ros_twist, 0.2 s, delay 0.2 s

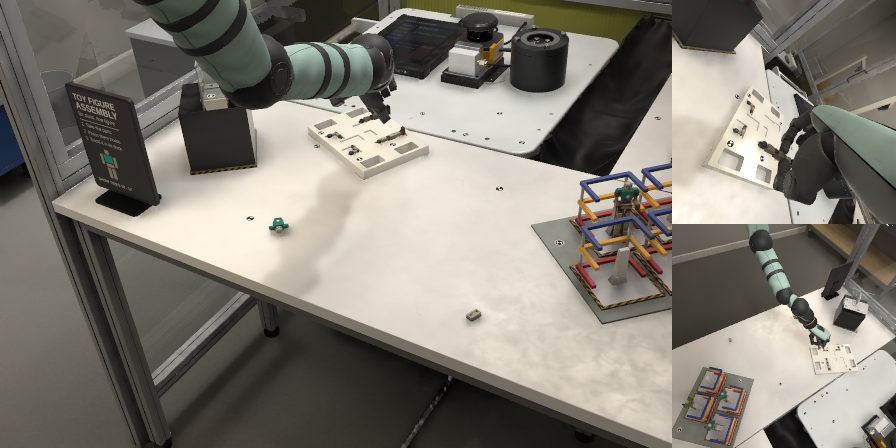R 618 66 123, 31 -15 -94, 64 76 9, 0, tips 16 35 108, 22 55 109, 5 45 63, -12 43 56, -28 39 52. Base. Camera -507 -646 847, 65 49 -59, 55 -83 -8

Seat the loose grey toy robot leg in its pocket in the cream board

twist: {linear: {x: 0.000, y: 0.000, z: 0.000}, angular: {x: 0.00, y: 0.00, z: 0.00}}
gripper: {position: 0.000}
thumb: {thumb_x: 0.000, thumb_y: 0.000, thumb_z: 0.000}
index: {index_x: 0.000, index_y: 0.000, index_z: 0.000}
middle: {middle_x: 0.000, middle_y: 0.000, middle_z: 0.000}
ring: {ring_x: 0.000, ring_y: 0.000, ring_z: 0.000}
little: {little_x: 0.000, little_y: 0.000, little_z: 0.000}
cmd_vel: {linear: {x: 0.207, y: 0.169}, angular: {z: 0.00}}
